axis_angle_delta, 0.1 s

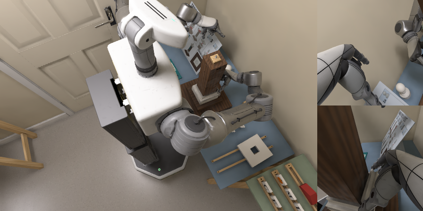R 474 93 821, -68 4 -73, 7 100 -2, 69, tips 9 -6 134, 17 108 135, 7 49 68, -11 46 60. L 540 303 992, 31 -21 -93, -76 53 -37, 71, tips 9 10 133, 17 -108 136, 7 -47 80, -11 -44 71. Base. Camera -9 -349 1997, 8 36 -93, 92 -39 -8

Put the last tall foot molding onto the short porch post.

right position: -0.1 0.0 -0.1; rotation: 0.75 -0.67 0.03 0.2; gripper: 5.4; thumb: -0.2 1.5 0.2; index: 0.0 -1.5 0.3; middle: 0.0 0.0 0.0; ring: 0.0 0.0 0.0
left position: 0.0 0.0 0.0; gripper: 7.2; thumb: 0.0 0.0 0.0; index: 0.0 -0.5 -0.2; middle: 0.0 0.0 0.0; ring: 0.0 0.0 0.0
base: 0.0 0.0 0.0
